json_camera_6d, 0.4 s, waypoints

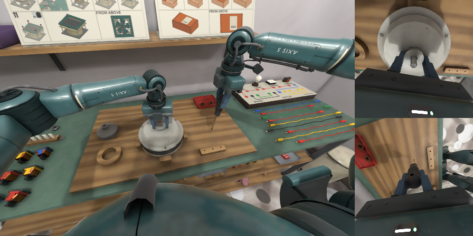R 173 -63 472, 0 71 70, 22 68 -70, 31. L -75 33 522, 0 71 70, 100 -4 5, 47. Base. Camera 518, 0 -71 -70
{"right": {"position": [0.173, -0.063, 0.472], "rotation": [0.977, -0.152, 0.152, 0.215, 0.684, -0.697], "gripper": 0.031}, "left": {"position": [-0.075, 0.033, 0.522], "rotation": [-0.065, -0.698, 0.713, 0.998, -0.043, 0.050], "gripper": 0.047}, "base": [0.000, 0.000, 0.000]}

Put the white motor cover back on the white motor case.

{"right": {"position": [0.173, -0.063, 0.472], "rotation": [0.977, -0.152, 0.152, 0.215, 0.685, -0.697], "gripper": 0.022}, "left": {"position": [-0.075, 0.028, 0.517], "rotation": [-0.013, -0.700, 0.714, 1.000, -0.006, 0.012], "gripper": 0.035}, "base": [0.000, 0.000, 0.000]}
